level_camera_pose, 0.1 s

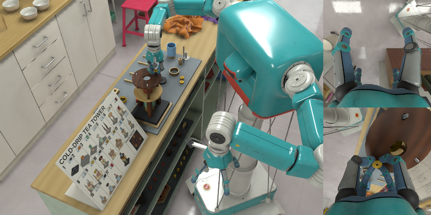R -77 1053 1219, 0 100 0, -73 0 68, 17, tips 0 -15 122, 15 0 122, 0 15 122, -15 0 122. L 123 905 561, 0 100 0, -34 0 94, 126, tips 0 73 123, 73 0 123, 0 -73 123, -73 0 123. Base. Camera 2118, -4 73 68, 100 5 0
R481763555500600500427500568017t500500500i500500500m500500500r500500500 L531726390500600500466500594126t500500500i500500500m500500500r500500500 B500500500

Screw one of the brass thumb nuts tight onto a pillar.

R481763555500600500469500595002t500517490i474500483m500473482r527500482
